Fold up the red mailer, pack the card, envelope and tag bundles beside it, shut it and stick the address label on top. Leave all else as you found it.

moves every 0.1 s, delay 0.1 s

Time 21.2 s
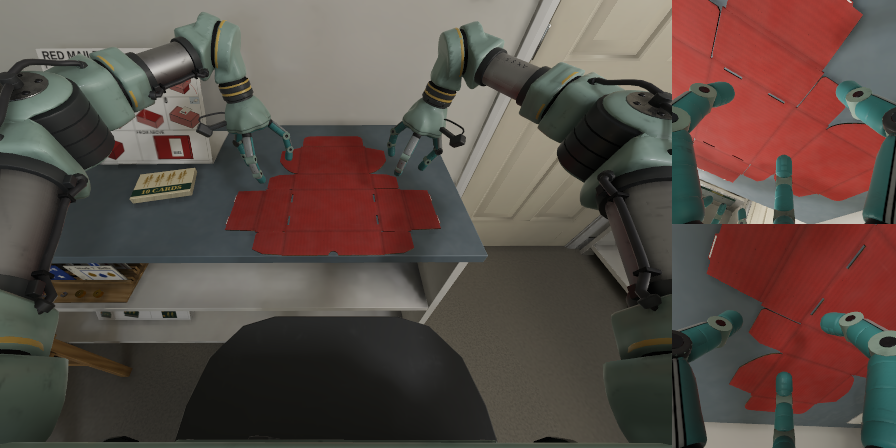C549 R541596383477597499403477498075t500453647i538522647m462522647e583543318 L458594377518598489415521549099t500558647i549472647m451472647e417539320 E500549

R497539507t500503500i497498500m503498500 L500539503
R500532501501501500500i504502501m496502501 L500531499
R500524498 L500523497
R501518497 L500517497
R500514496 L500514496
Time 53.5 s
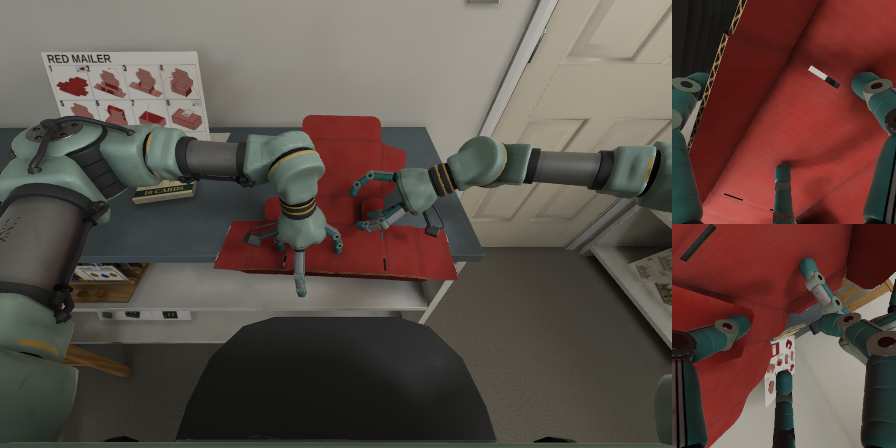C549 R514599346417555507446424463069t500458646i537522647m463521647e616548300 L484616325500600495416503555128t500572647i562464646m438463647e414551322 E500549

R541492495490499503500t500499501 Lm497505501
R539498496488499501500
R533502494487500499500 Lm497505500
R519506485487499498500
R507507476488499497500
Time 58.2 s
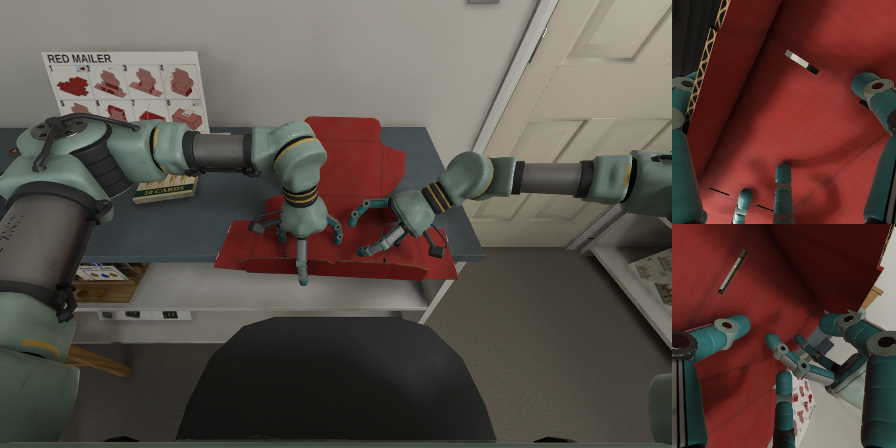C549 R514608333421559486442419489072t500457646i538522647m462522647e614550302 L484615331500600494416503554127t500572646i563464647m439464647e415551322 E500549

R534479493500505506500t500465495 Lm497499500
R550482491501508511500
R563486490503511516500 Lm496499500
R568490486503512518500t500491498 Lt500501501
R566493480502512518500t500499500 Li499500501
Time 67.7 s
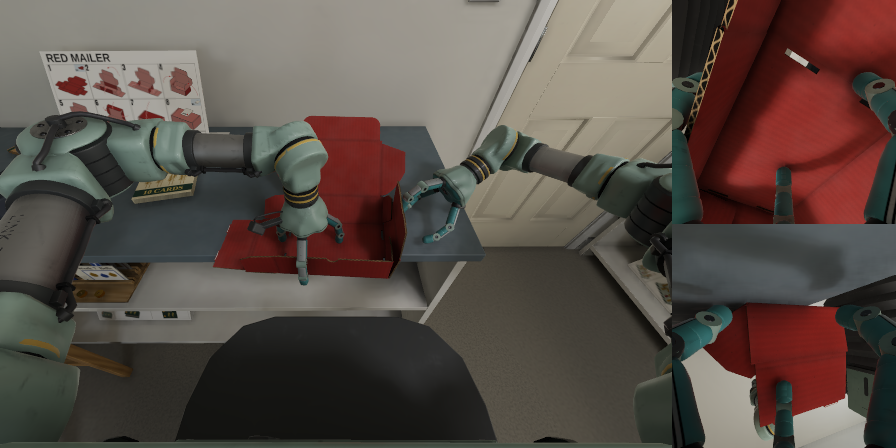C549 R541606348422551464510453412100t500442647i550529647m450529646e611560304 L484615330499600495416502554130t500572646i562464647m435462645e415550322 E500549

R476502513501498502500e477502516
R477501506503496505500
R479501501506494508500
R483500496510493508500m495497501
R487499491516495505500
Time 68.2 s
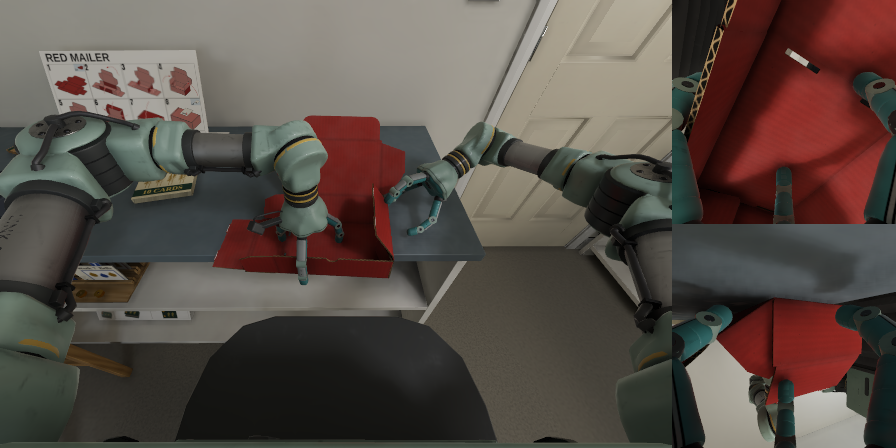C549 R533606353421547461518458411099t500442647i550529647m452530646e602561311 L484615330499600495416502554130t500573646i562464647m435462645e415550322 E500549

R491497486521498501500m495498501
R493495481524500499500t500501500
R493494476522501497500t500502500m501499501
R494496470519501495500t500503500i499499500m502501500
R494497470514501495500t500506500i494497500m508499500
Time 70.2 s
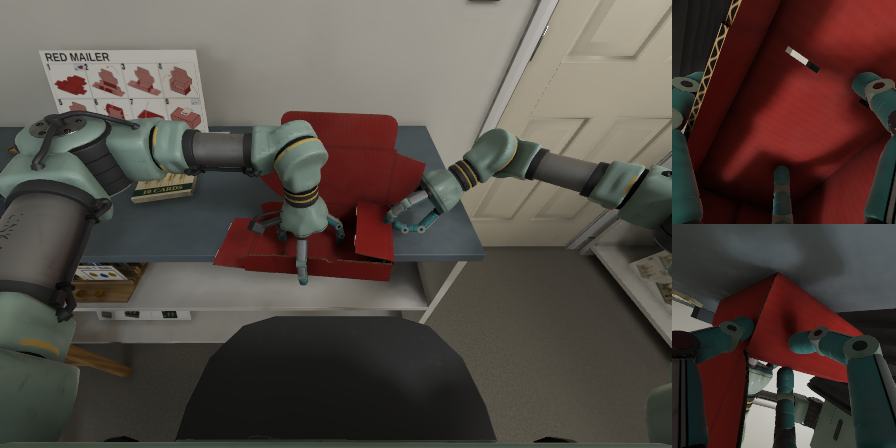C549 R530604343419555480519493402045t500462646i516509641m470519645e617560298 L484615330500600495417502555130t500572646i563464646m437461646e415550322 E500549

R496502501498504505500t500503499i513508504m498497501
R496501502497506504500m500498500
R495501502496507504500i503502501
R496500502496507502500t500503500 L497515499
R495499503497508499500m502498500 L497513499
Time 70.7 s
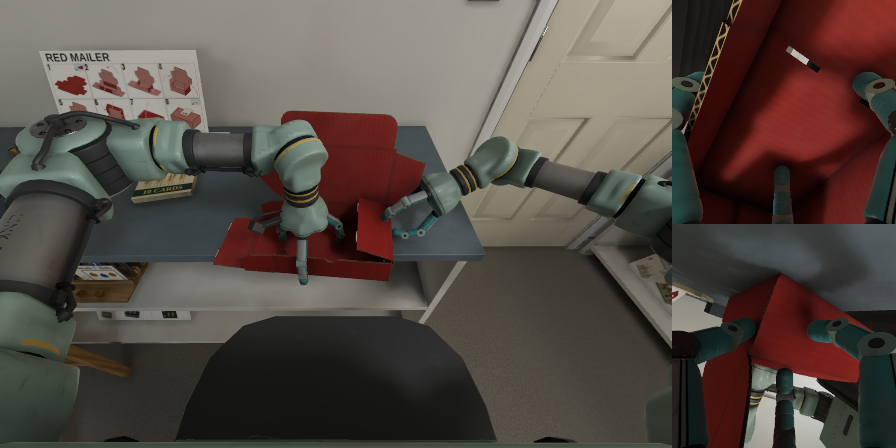C549 R529604344414549484513490401055t500464645i528516645m468520645e618563297 L484615331500600495417502555130t500573646i563464646m437461646e415550322 E500549

R495498503498508497500 L497511499
R495498504499509495500 L497509499
R495499502503508494500 L498508499
R495501501509508492500 L498508499
R495503499514507491500
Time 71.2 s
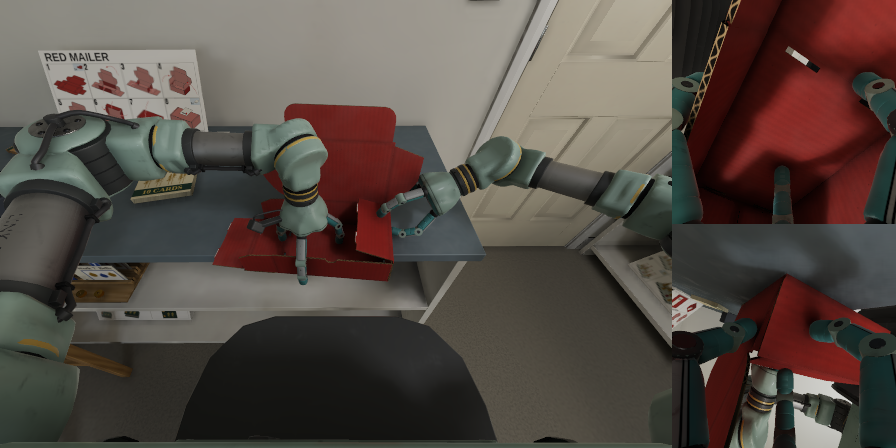C549 R528604345416554493502490400056t500464646i528518645m467520645e619560295 L484615330499600493417503555129t500573646i562464647m437461646e415550322 E500549

R495504498518507490500
R495504498516506492500e507486493
R495502498511504494500
hold
hold
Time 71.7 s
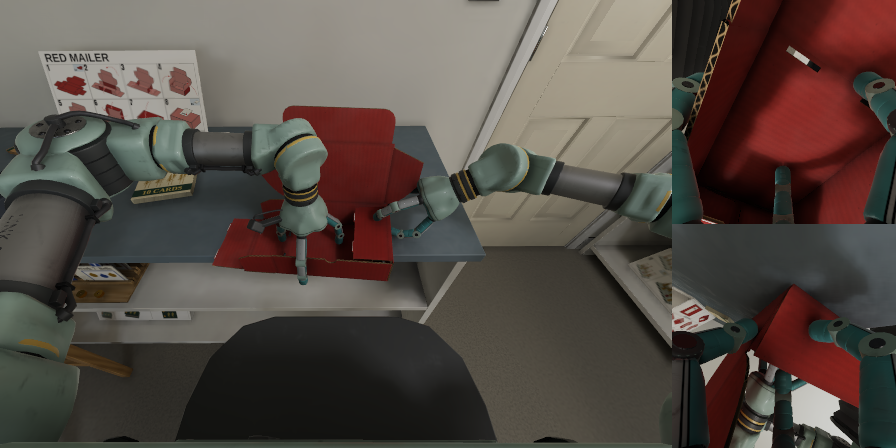C549 R527605346421561509495508400055t500465646i528517645m467518645e622556292 L484615330500600493417504555130t500573646i562464647m437462646e415550322 E500549

Li499501500m502502501
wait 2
L499505500500504494500t500499500i501500500m501502501
L500502501503509488500t500503501i504497501m497500502
L501499502506513482500t500506501i508495500m494497501
L502496502507514478500t500502502i508495500m493496500
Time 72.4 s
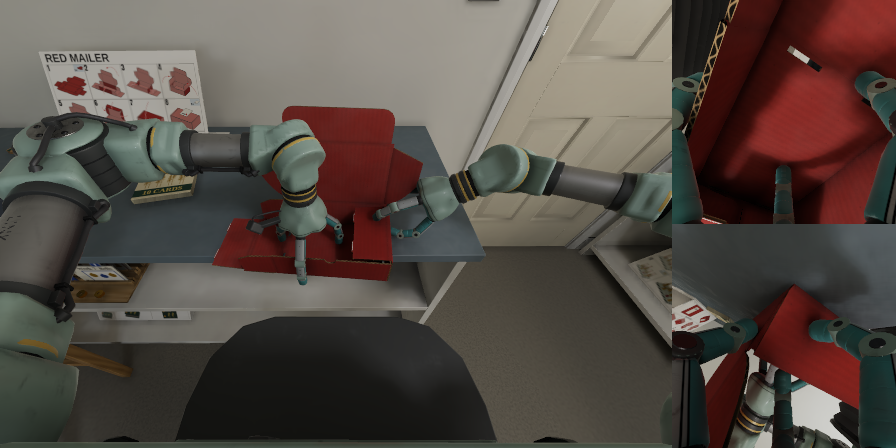C549 R527605346421561509495508400055t500465646i528517645m466518645e622556292 L484615330502600495418505557132t500576646i563464647m436463647e413551321 E500549

L503494501507514476500t500502501i506497500
L504493501505513475500t500501501
L505492500503511474500t500499501i501500500
L505492499501510473500t500497501
L505492497500509473500t500494502i499501500
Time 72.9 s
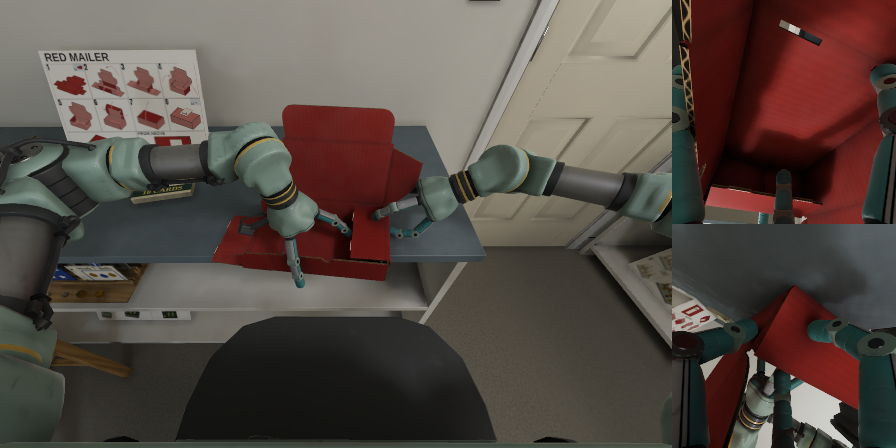C549 R527605345421561509495508400054t500465646i528516645m466518646e623556292 L486612331529596502432519571142t500587645i573457646m429459647e401557315 E500549

L506493496499509475500t500493503i499501500
L512496494499510483500t500490504i499501500
R498501498500500501500 L519500494499511494500t500486506
R500500498499497505500 L519505494499509506500t500490504
R502499497497495511500 L518508494499506514500t500491503
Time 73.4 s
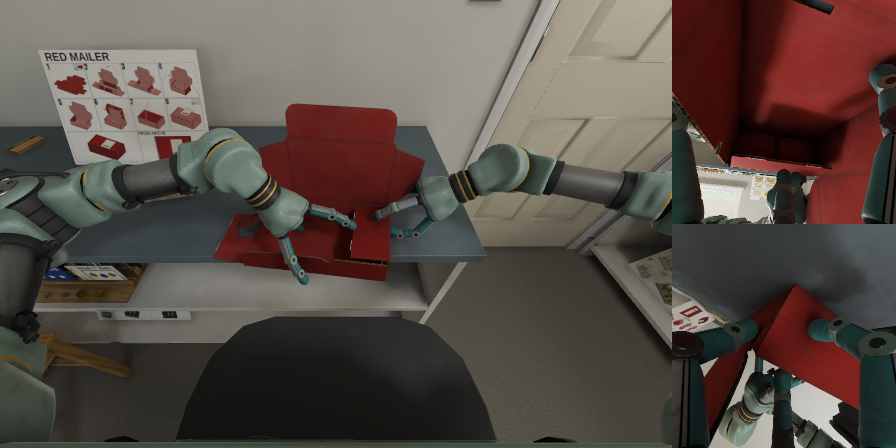C549 R527605345422562509495508400055t500465646i529517645m466517645e623556292 L491609330551586498448533579142t500584646i571459646m429459647e396565311 E500549

R503498496496492516500 L515510495500503519500t500492503
R504497495496491519500 L513511496501500522500
R503497496498489519500 L515513497501500525500
R503497498500488518500 L517513497501500525500
R503497500502487517500t500506499i494498499m505497499 L519512497501500521500t500495501
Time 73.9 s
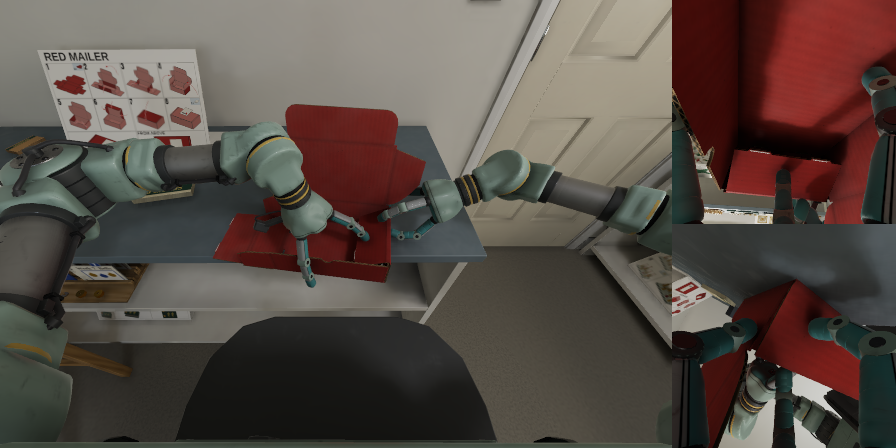C549 R528605344411545497505504400054t500464646i530516646m469517645e623567290 L496612329527596499443516581142t500580648i572459646m429457646e413555320 E500549

R502497501504487516500t500507499i493497499m506497499 L520510497501499514500t500496501m500502500
R501497500504490512500t500508499i491495498m506496499 L519507496501499507500i498500501
Rt500509498i490494497m506497499 L518505496501500501500t500497501
R496496498501497504500i491493498m503498499 L517504496501500496500m495496498
Rt500506499i494494499m500500501 L516503496500501494500t500497501i498501501m491492497
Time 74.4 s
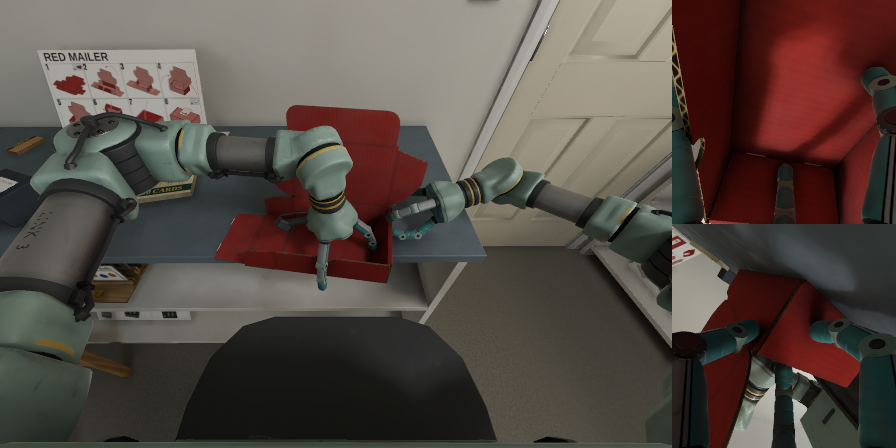C549 R530605344406532487517510402047t500467646i528518645m476514644e620572292 L501614329512599502440506580141t500580647i572458646m436466649e424551323 E500549

Rt500503500i496496500m498502501 L513503497500501495500t500498501m487488495
Rt500502500i497496500m496502501 L509503497m482484493
Rt500501500i498497500m496502501 Lt500497501i501500500m477481491
R494497498m496502501 Lm474479489
R494499498t500501500i498498501 Lt500498501m472477486
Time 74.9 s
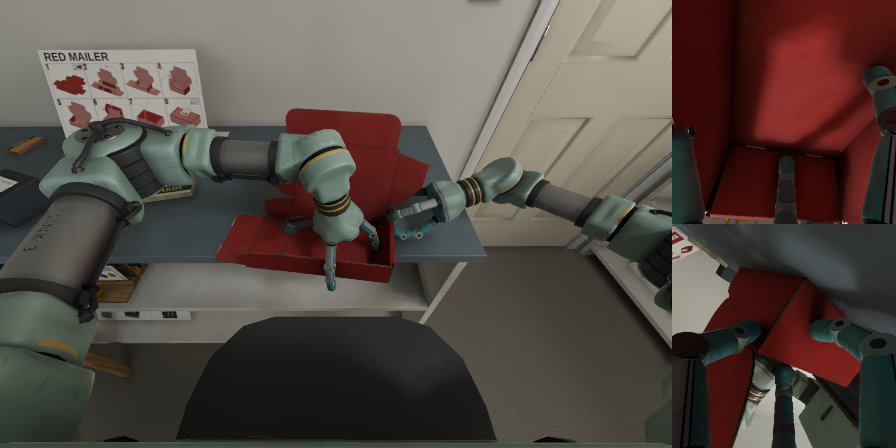C549 R531604344406531486518510402050t500468647i529518645m473515646e620572292 L504614328517599504439507579136t500581647i571459647m442471653e425553323 E500549

R493502498 Lt500499500m472476483
R493504498t500500499i498498501m498501501 Li499501500m473477481
R494506498 Lt500498500m478482483
R494507497m499501500 Lm478482483
R494508497i502498502 Lt500499501m478481484
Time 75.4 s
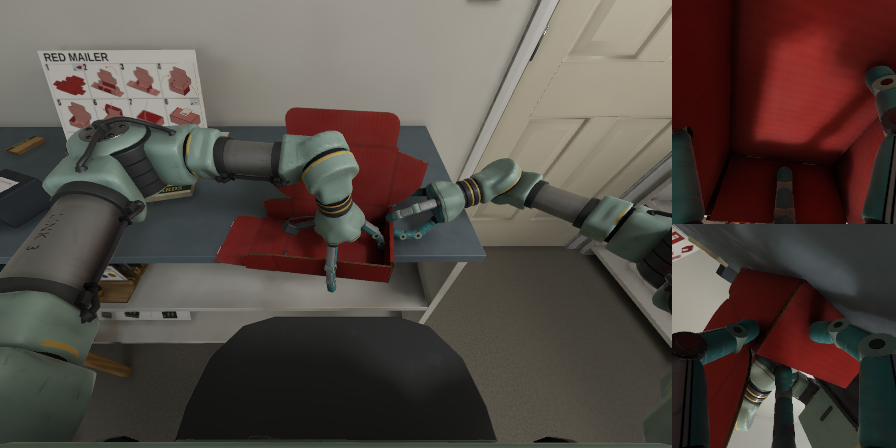C549 R530605345406531486518510402051t500466646i527518645m470517647e619573292 L505615328515599504439506579142t500582646i571459646m431461648e426553324 E500549

R493509497t500502500 Li499500500m478481483
R493509497i505499502 Lt500498501m477481483
R493508498 Lt500498501
R493507498 Lm477480483
Ri507499503
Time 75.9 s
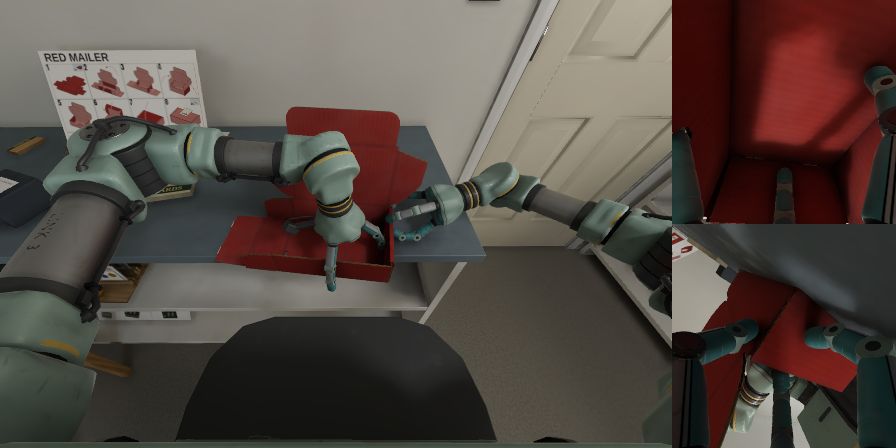C549 R530607345406530486518510402052t500466647i521517643m464517646e619574293 L505615328514599504440505580142t500582647i570459646m431461647e426553324 E500549

Rt500503500i505498503m507500500 Lt500498501i500500501m476480482
Rt500504499i504497502m509499499 Lt500498501m476480482
R493504497i503497502m510499499 Lm476479482
Ri504498502m508499499 Lt500497501m479482485
R494500499t500501500i502499501m504500500 L500501496498500497500t500491500m502498497
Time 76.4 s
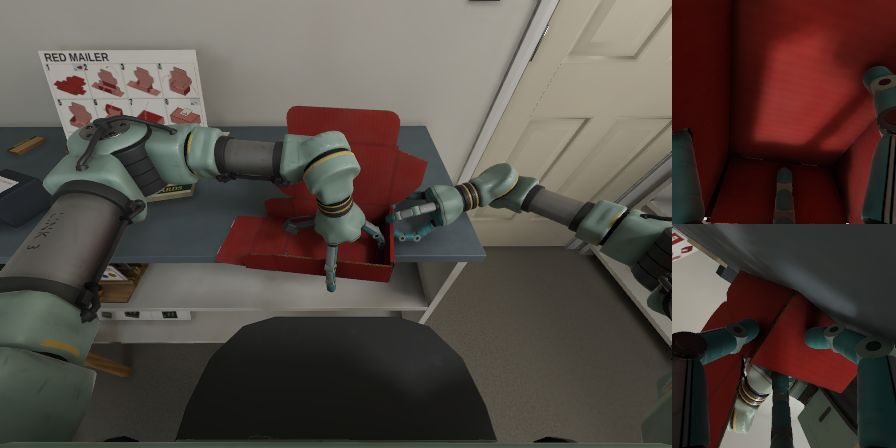C549 R530607345406530486518510402052t500466646i521517643m463517647e618574293 L504615329514599504440505580142t500581647i572458646m431461647e426553324 E500549

R495494501t500499500i500500501m500501500 L496500494498497498500t500489500i499501500m507503498
R497488503t500498500i502501500m499501500 L492498493498497500500t500487500m509504499
R500482504t500497500i503501500m497502500 L488496493499497502500t500488500m511507500
R509478503t500496500i503501500m496502500 L487491495500499504500t500491501m511507501
R521477499t500490500i511505502m493505500 L489482498501502506500t500494500m509506500
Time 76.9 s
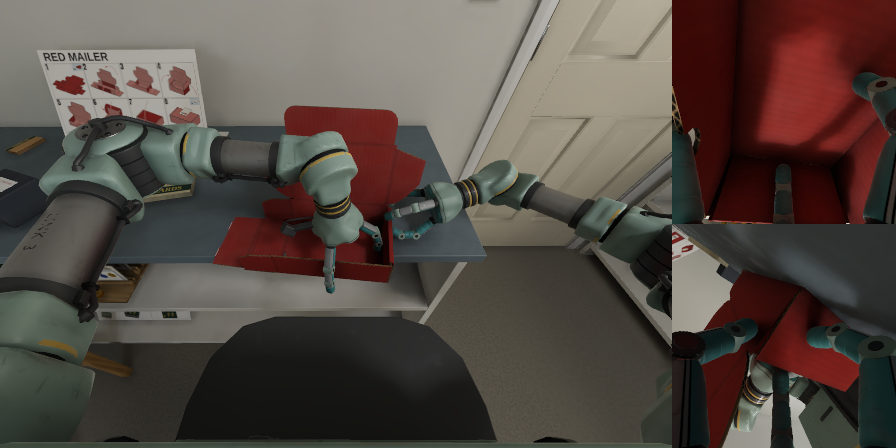C549 R530605345406530485518510402056t500464647i523519643m462518647e618573293 L503614327514599504438505578131t500570646i571459647m440465646e425552323 E500549

R528478496500502498500t500483500i520508503m488510500 L492470500501503506500t500496500m505503500
R530479492498504496500t500477500i526511503m483513500 L494459500501502505500t500496500m503502500
R523482489496506491500t500478500i525511502m482513500 L492454500t500496500
R515484486494509487500t500485500i517508500m489508500 L488454501499500500500t500500501i498501501m502501501
R508486484492512483500m497503499 L481460504498500495500t500495502i483510505m516509500
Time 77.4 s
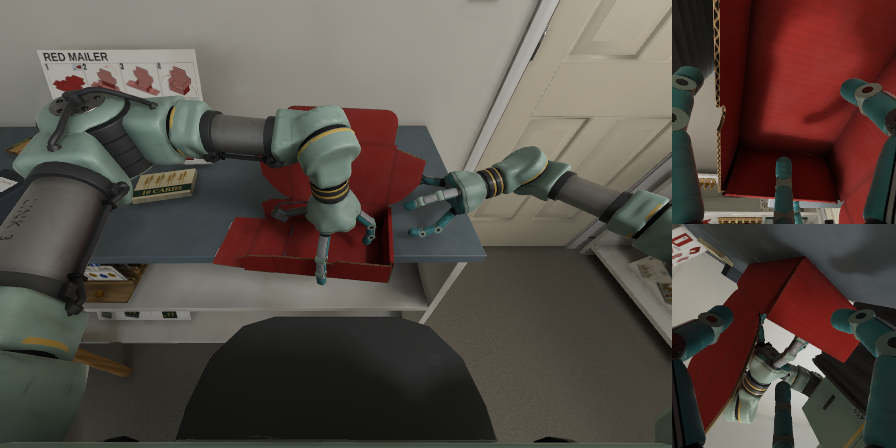C549 R540597344407534489514507401113t500436647i553531647m441533647e625566286 L499602327507600505439500579118t500561647i571459647m449471647e424540322 E500549

R504486483491514481500 L474467507498501490500t500502500i497502500m500501500
R503487483491514481500 L466477510498502485500t500501499i493504498m497498499
R502487483491514480500e510468489 L459484513498503481500i497502497
R502488483491514480500e507468491 L455490515498503478500t500499500i494504499e427527469
R502487483490515480500 L452493517498503476500t500497500i491505499
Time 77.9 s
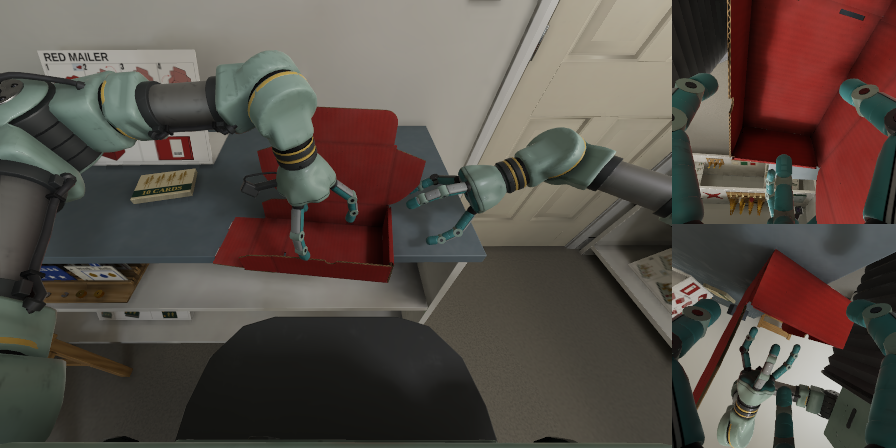C549 R542593338417555499497493400120t500432647i558534647m441534646e631554280 L489591331523597502442512580108t500562647i559466647m451471646e404542315 E500549

R502487483490515480500 L451494517499504475500t500493500i492505501m509505500
R502487483490515480500 L451495517499504475500t500482499i480512501m522513498
R502488483491515480500 L451495517499504474500t500501500i499501500m499500500
R502488483491514480500 L452495517498503474500t500505500i502499499m491495501
R502488483491514480500 L452495517498503474500
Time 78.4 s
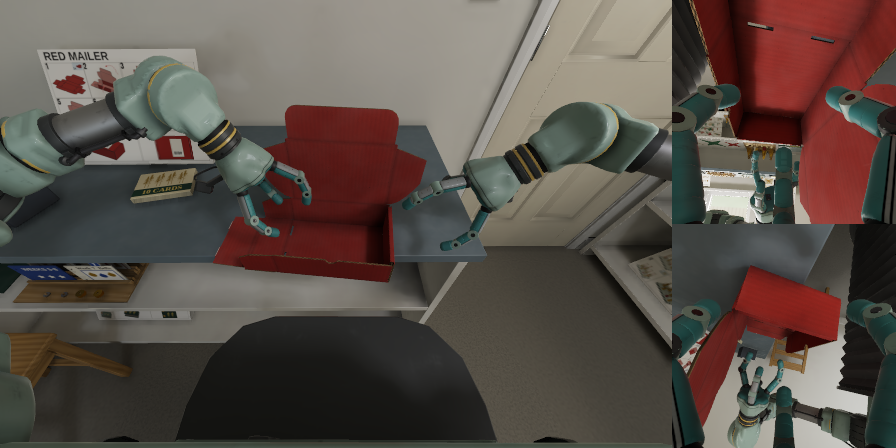C549 R544589332433574505476485404120t500432647i558534647m441534646e632545278 L473589337551586498452530582079t500550647i544475648m463479646e384552303 E500549

R502488483490514480500 L452495518498503475500
R499489484490514480500 L453496518498504475500
R494490484491514480500 L454497517499504476500
R485492485492513479500 L461501516499503477500
R475495486494512478500 L469507515499503480500
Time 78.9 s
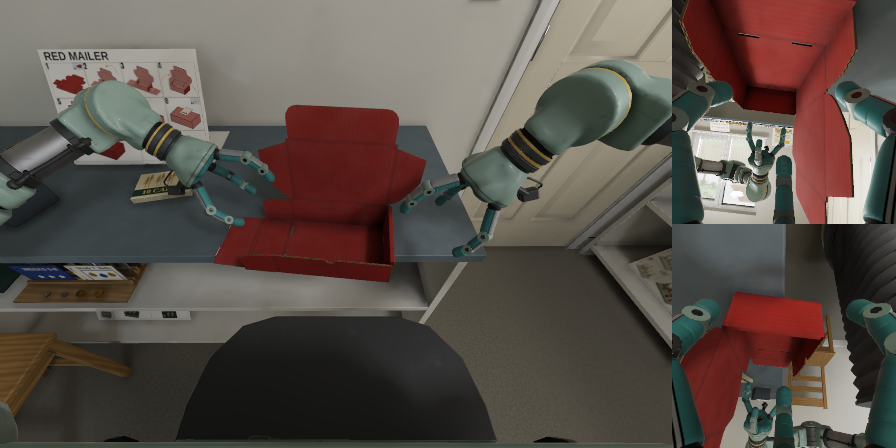C549 R544586326458591505452482414120t500432647i558534647m441534646e626532284 L454587345578562491471548583099t500558647i550471647m450471647e372563290 E500549

R463498487495511477500e443458545 L483517513499502485500
R451500488496510476500 L496526512500502490500
R444504491497509477500 L509534510500501494500
R440509494498508479500 L518540509
R441519502499506484500 L518534506
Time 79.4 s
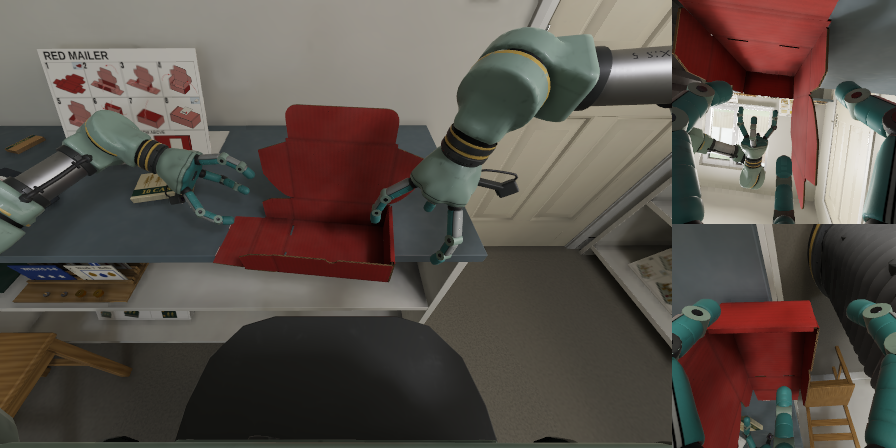C549 R529586322488599502437494423120t500432647i558534647m441534646e599516303 L450594350588547489482553583099t500558647i550471647m450471647e375571291 E500549

R444529511499503490500 L514522503
R457530514
R474521511
hold
hold
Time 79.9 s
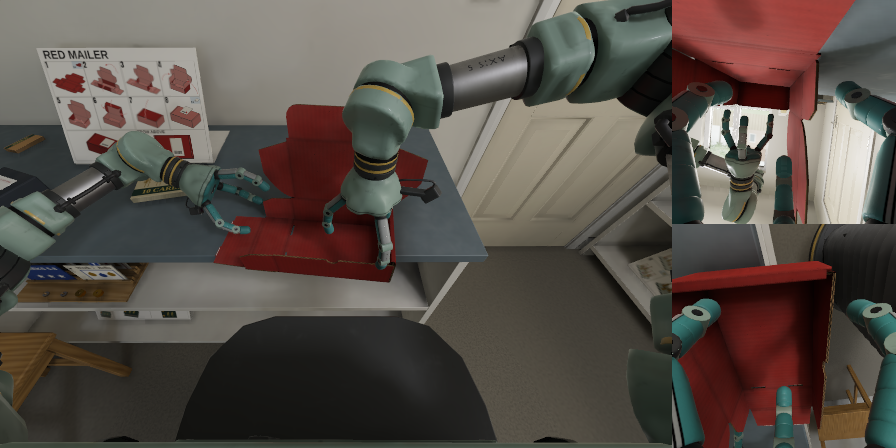C549 R512595325501600500433501425120t500432647i558534647m441534646e579518313 L455602351588546489483553583099t500558647i550471647m450471647e377574292 E500549

hold
hold
L500499499
hold
hold
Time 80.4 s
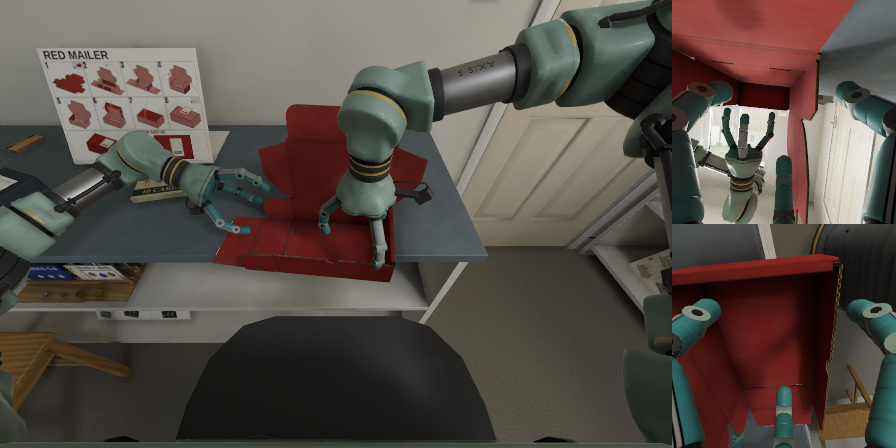C549 R511596326500600501433501425120t500432647i558534647m441534646e578518314 L454602351588546489482553583099t500558647i550471647m450471647e377574292 E500549

R503499499 L502498499
hold
hold
hold
hold
R500513499500501500500 L501499499
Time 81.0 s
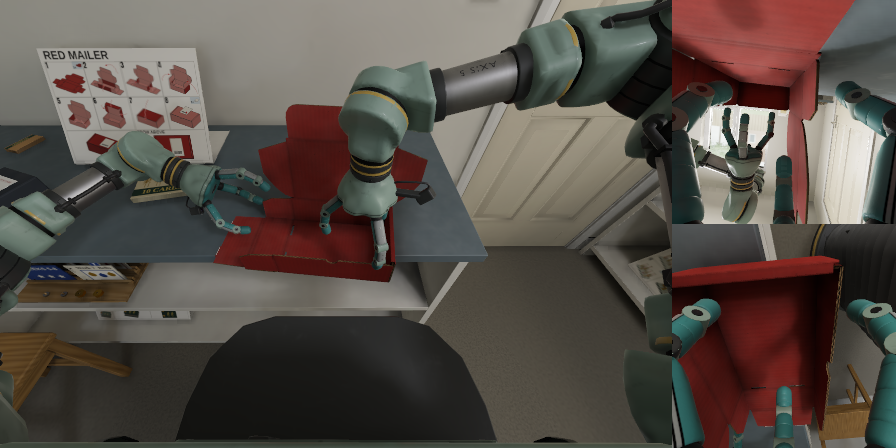C549 R512596326500600501434500425120t500432647i558534647m441534646e579518314 L455602352588547489482553583099t500558647i550471647m450471647e377574292 E500549

R500527499500502500500
R500540498500502500500
R500544498500502500500 L502499499
R500538498 L507500499
R500530498 L512501498500501500500
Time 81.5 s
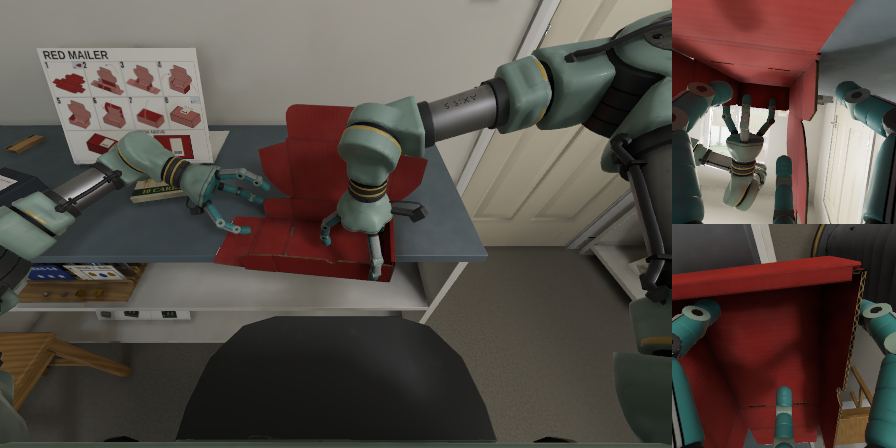C549 R511609326500600501432500427120t500432647i558534647m441534646e577527317 L455602352588547489482553583099t500558647i550471647m450471647e377574292 E500549

R500523498e497513505 L517502497
R501520498 L519503497500502500500
R501520499 L519503497
R501519499 L518502496
R502518499m500500501 L511500489497501500500
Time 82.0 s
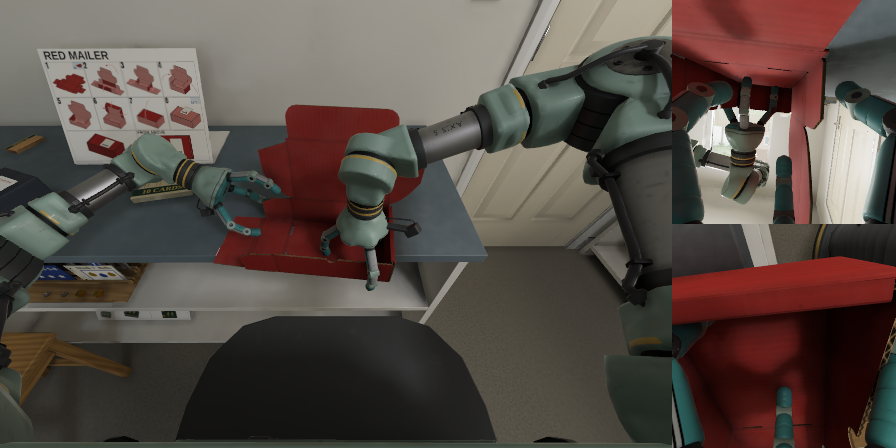C549 R511615326499600502432501427121t500431646i559534646m441534646e577531319 L461604351588546487484553583099t500558647i550471647m450471647e380576295 E500549

R502518499t500501500 L502498481493500499500
L498495476487498499500
L499493474482497498500
R502517499496500498500t500502501 L506492476478496500500
Rm499500502 L513492478476495501500
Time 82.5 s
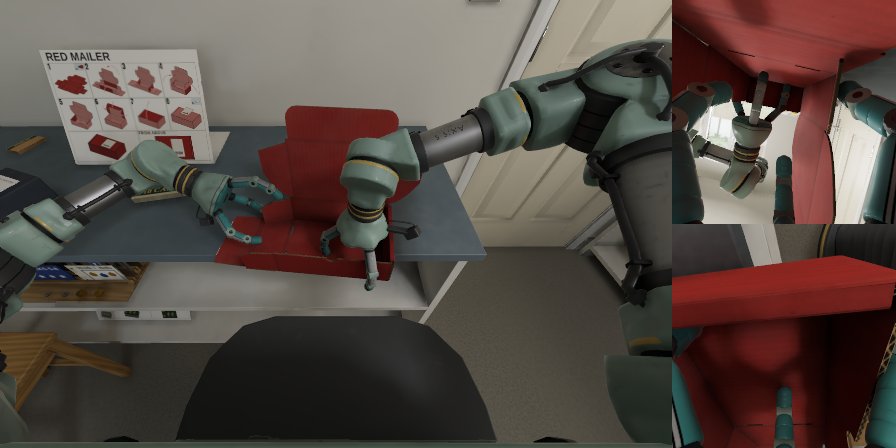C549 R511616327498600505431502427121t500431646i559534646m442534645e577531320 L462602344588543483483564575100t500559647i550471647m450471647e377576293 E500549

Rt500503501i501500500 L521492482476493502500
Rt500503502 L526493486478491502500
Rm498499503 L531494489481488502500t500498500
Rt500503502 L534496492486487500500
L537498495493486498500
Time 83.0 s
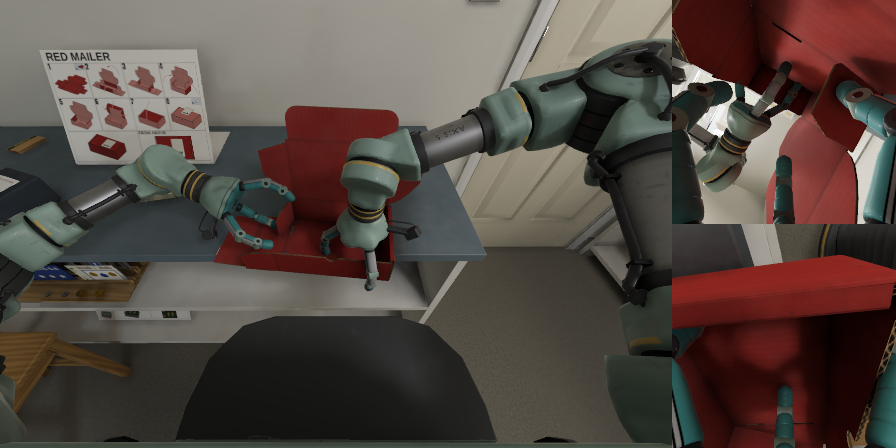C549 R511615327497600506431502428121t500431647i560534646m442535647e577531320 L471600338590540482473583549100t500558647i550471647m450471647e377577292 E500549

Rt500503501i499499500 L538499498501487496500
Ri499499501m497499501 L537502502509489496500e503508500
Rt500504501 L535503505515491498500e506505504
L531504510517492500500
L524503511515493502500
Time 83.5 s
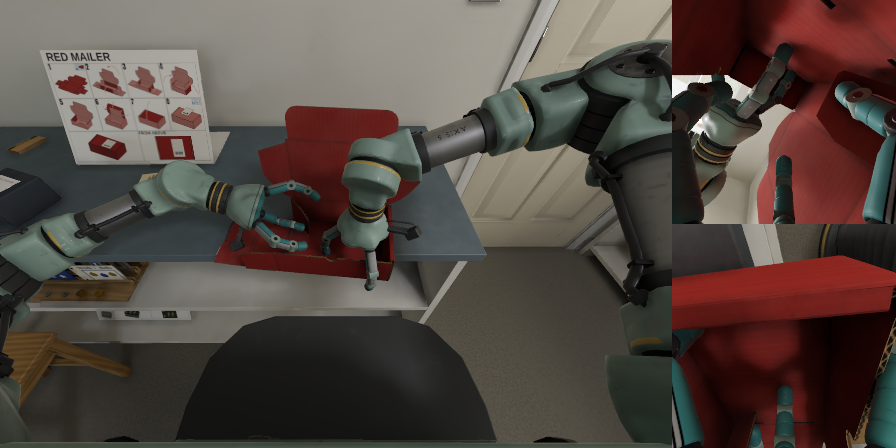C549 R511615327497600506431502428120t500431646i559534647m442535647e578531320 L484600338593538497469580551099t500558647i550471647m450471647e378580292 E500549

Rm496499500 L506500506504497501500
L488497498492502499500
Rm496498500 L471495493483505498500
Ri499499500 L462494492480506497500
Rm496498501 L456494496480503498500t500501500
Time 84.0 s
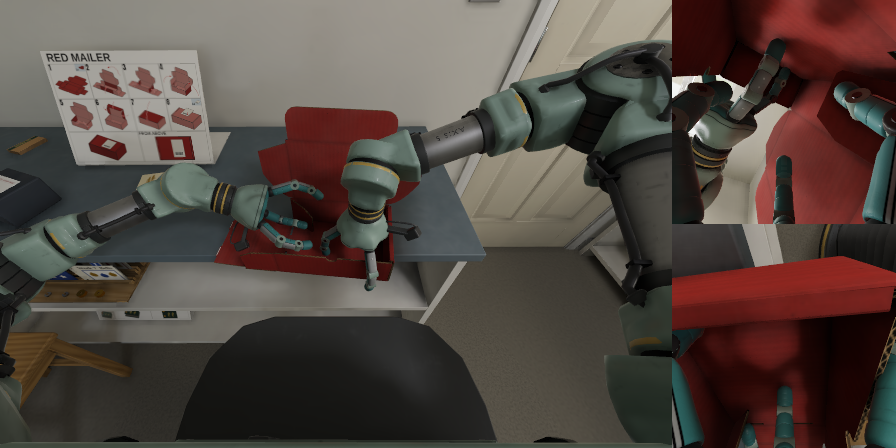C549 R511616327498600506431502428120t500431646i559534647m442535646e577531320 L482600338593538496469582547099t500557647i550471647m450471647e377579292 E500549

L450495500480500499500
Rt500505502 L443495498480496500500
L438494493479494500500
Ri500500499m495498501 L439494482480494501500
L447496471481496501500
